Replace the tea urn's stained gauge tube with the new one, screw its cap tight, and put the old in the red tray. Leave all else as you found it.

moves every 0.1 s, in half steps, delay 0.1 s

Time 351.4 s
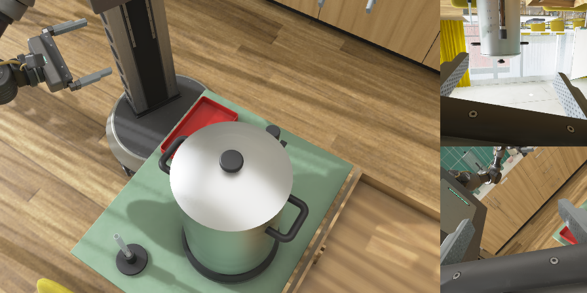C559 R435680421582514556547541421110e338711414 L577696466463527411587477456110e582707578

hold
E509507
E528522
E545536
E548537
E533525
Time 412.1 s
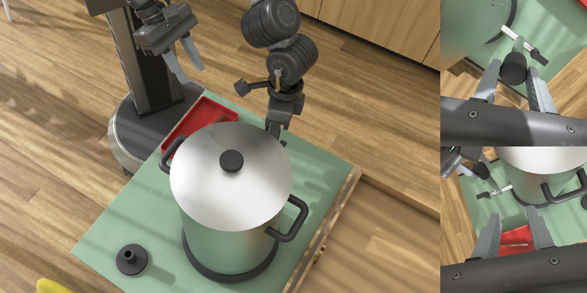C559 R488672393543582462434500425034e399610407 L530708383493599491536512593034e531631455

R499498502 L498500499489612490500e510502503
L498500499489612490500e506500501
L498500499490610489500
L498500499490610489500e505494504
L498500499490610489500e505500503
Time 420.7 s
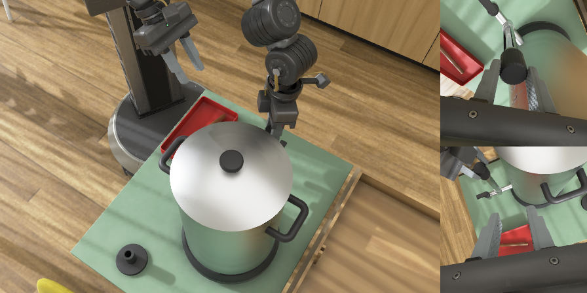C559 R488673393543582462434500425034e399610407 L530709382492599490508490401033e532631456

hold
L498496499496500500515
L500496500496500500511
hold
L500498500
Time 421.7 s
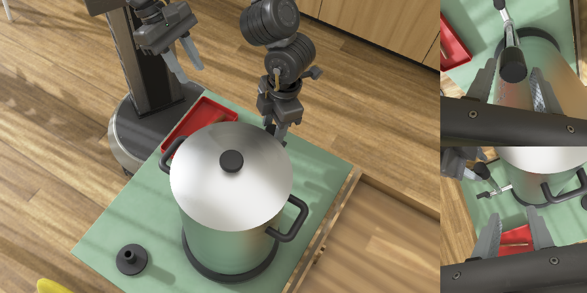C559 R488672394543582462434500425034e399610407 L530708382493599488555494417044e533634455

L501500503509390513500
L501500503509390513500
L499500502509388513500e497508496
L498500499507390512500e500496500
L500500500507392512500e500496500
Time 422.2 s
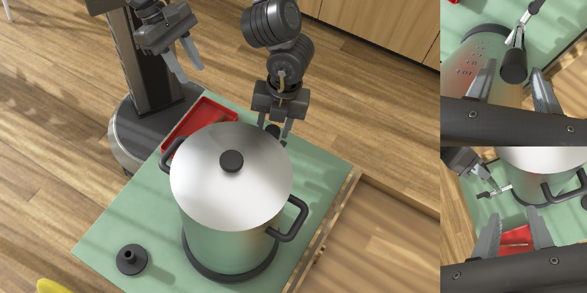C559 R488672394543582462434500425034e399610407 L530709382492599489600508500044e533637453

L499500502509390513500e498498499
L501500503509390513500e498498499
L500498500509390513500e498498499
L500500500509390513500e500500500
L498500499509388513500e500502500
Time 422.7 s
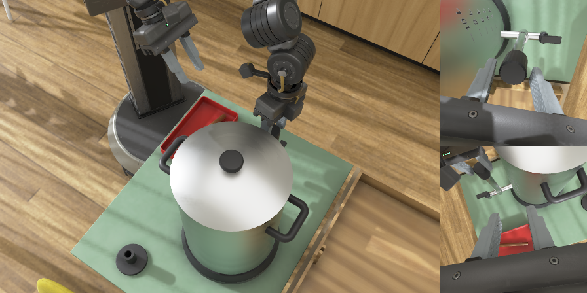C559 R488672394543582462434500425034e399609407 L530709383492599489553513583044e533637453

L500500500507388512500e501502498
L500498500507388512500e501500498
L499500502509390513500e502498501
L499500502509390513500e504498502
L500500500509390513500e504498502
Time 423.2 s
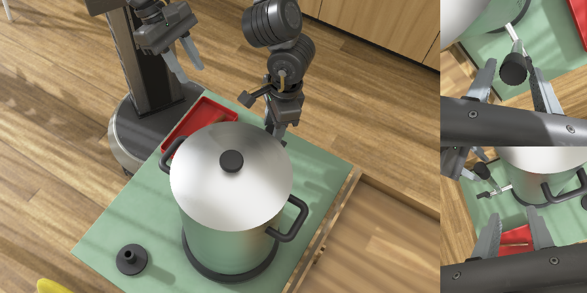C559 R488672394543582462434500425034e399610407 L530709383491599489467508594044e533637453

L500500500509390513500e502500501
L502500501509390513500e504500502
L500498500507390512500e505498503
L500498500507390512500e504498502
L500500500509390513500e500502500
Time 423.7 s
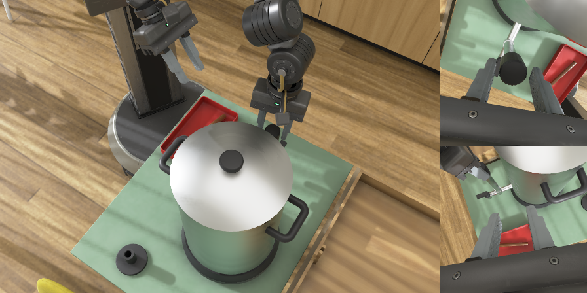C559 R488672394543582462434500425034e399610407 L530709382492599488401494514044e534637454

L500500500509388513500e500502500
L500500500507396512500e503504499
L500500500505434509500
hold
hold
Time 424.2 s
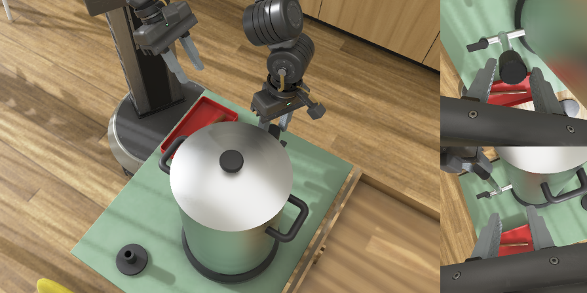C559 R488672394543582462434500425034e399610407 L530709382492599488416487447044e534638454

L499500502500500500500
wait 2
L500500500500500500460
L500500500500500500460
L500500500500500500460
hold
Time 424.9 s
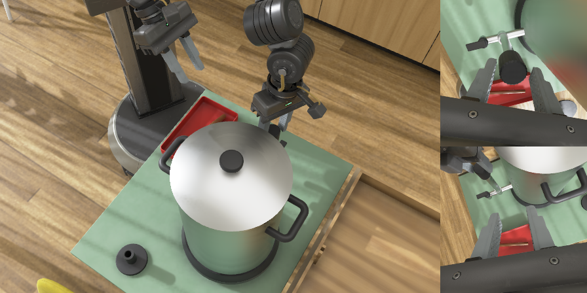C559 R488672394543582462434500425034e399610407 L530709382492599488416486447038e534638454

L500500500500500500466
hold
L498500499499524497500
L498500499495566493500
L498500499493598488500e503474512
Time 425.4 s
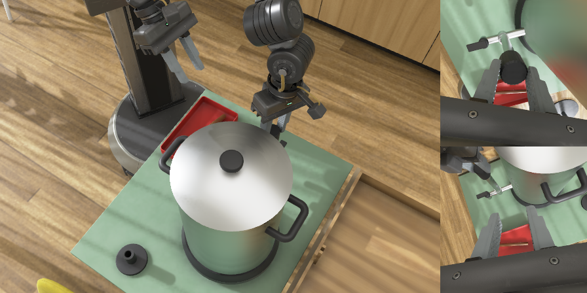C559 R488672394543582462434500425034e399610407 L530709382492599488413487452033e534638453

L498500499491610487500
L500500500491612487500
L499500502491610487500
L499502502491610487500e498490504
L500500500490610484500e496500498
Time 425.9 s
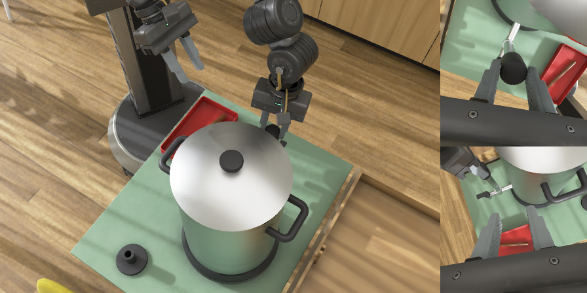C559 R488672394543582462434500425034e399610407 L530709382490599488410496543033e534632456

L500500500490610484500
L500498500489610486500e496498498
L500498500489610486500e500502500
L498498499487608485500e504500502
L498498499487610485500e503496504
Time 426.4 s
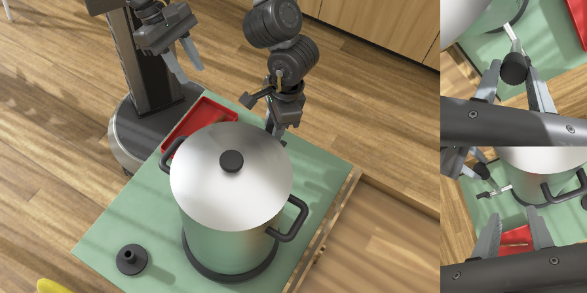C559 R488672393543582462434500425034e399610407 L530709382491599491486508599033e532632455

L500498500486612487500e507496503
L500498500487612489500e511498505
L500498500487610489500e512498503
L500498500487608489500e512498503
L500498500490608489500e509498504
